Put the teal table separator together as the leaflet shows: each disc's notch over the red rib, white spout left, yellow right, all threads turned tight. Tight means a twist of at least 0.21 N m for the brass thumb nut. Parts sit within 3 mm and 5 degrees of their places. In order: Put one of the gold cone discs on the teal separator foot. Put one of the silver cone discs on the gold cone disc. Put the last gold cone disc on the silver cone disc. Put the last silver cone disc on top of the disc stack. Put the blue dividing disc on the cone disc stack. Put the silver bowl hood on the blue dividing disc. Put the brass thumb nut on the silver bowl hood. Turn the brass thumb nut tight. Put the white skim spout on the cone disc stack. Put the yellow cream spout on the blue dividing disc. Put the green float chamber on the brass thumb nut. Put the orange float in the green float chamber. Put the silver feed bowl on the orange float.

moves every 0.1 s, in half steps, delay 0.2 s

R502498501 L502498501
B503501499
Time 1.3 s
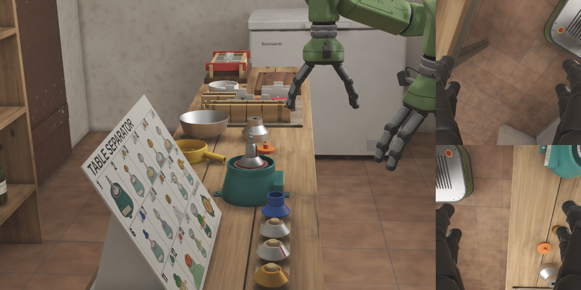C519 R560606630498600491400499504126t518426647i518574647m482574647r482426647e635562649 L589606533489599505592508539126t518574647i518426647m482426647r482574647e662575554

B512503498
B525505496
B536507494
B544509493
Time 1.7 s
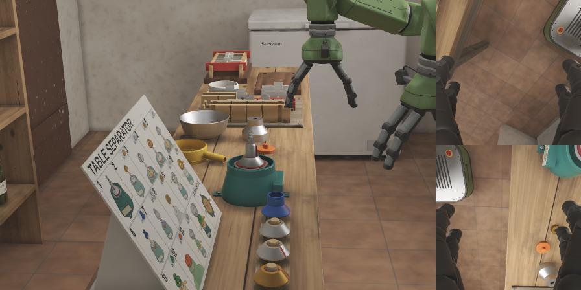C519 R558605630498600491400498504126t518426647i518574647m482574647r482426647e633562649 L587605533489599505592509539126t518574647i518426647m482426647r482574647e660575553

B549510492
B550510492
B547509492
B540508494
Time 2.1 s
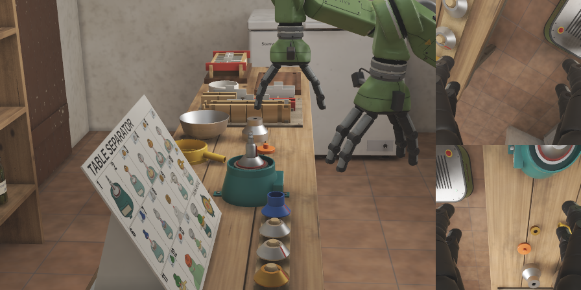C519 R538606630498600491400499506126t518426647i518574647m482574647r482426647e616562647 L565606532490599505593508537126t518574647i518426647m482426647r482574647e642575552

B531506495
B520504497
R509496502
hold
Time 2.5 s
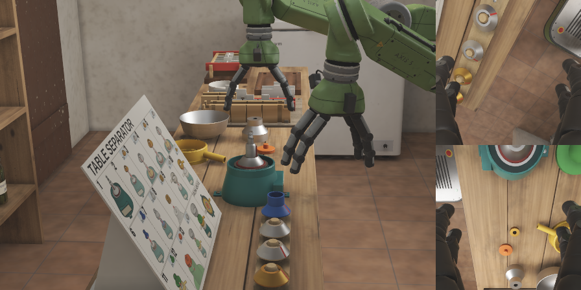C519 R522606631498600491400499508126t518426647i518574647m482574647r482426647e600562647 L547606532490599505593508535126t518574647i518426647m482426647r482574647e623575551

hold
hold
hold
hold
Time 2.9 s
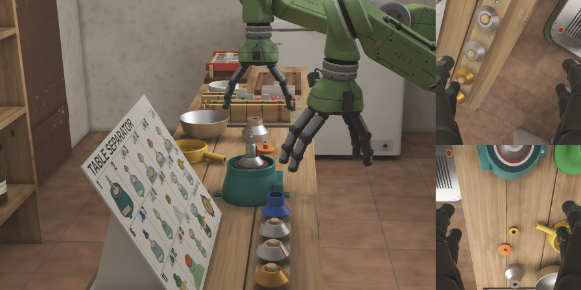C519 R523605631498600491400498508126t518426647i518574647m482574647r482426647e598562647 L548606532489599505593508535126t518574647i518426647m482426647r482574647e622575550

hold
hold
hold
R506496505 L504498501t500499500i500501500m500501500r500499500
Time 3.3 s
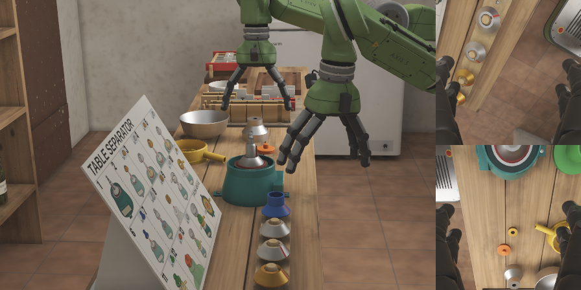C519 R521606631498600491400499508126t518426647i518574647m482574647r482426647e598562647 L546606533490599505593508535126t518574647i518426647m482426647r482574647e621575550

R505496519502494504500 L500500497500506500500t500497501i500504502m500504502r500496502
R507496538504486508500 L495504494497516500500t500492503i500513504m500513504r500487504
R512496560509478512500 L490508487497526500500t500497500i500503500m500503500r500497500
R517494576511472516500 L487512485496532499500t500493502i500510503m500510503r500490503e482506494
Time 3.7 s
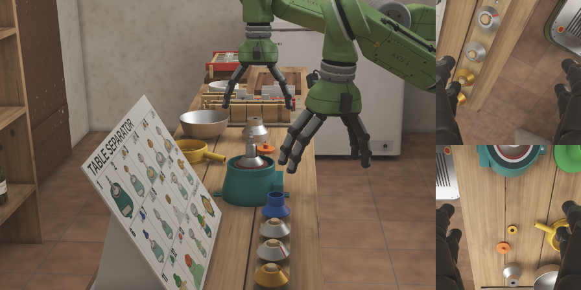C519 R522606634496600492400497505126t518426647i518574647m482574647r482426647e598562647 L547606532490599505594508532126t518572647i518428647m482428647r482572647e621575550

R520492586511470516500 L487512480494536501500t500503498i500495497m500495497r500505497e479508491
R519492587513470515500 L486512479494538501500t500499499i500499498m500499498r500501498
R519492587516470515500 L484512478494538501500t500499498
R519494587516468515500 L484514478496538499500t500495499i500502499m500502499r500498499
